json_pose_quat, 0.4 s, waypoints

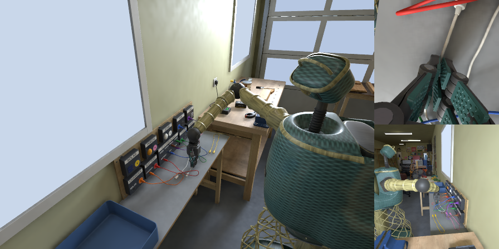R 627 -225 31, 0 2 -100, 99 -16 0, 3. Base. Camera 325 843 942, 27 -84 -48, -96 -29 -2
{"arm": {"position": [0.627, -0.225, 0.031], "rotation": [0.006, -0.762, -0.648, -0.005], "gripper": 0.003}, "base": [0.000, 0.000, 0.000]}

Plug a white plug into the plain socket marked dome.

{"arm": {"position": [0.593, -0.253, 0.027], "rotation": [0.005, -0.827, -0.562, -0.001], "gripper": 0.000}}
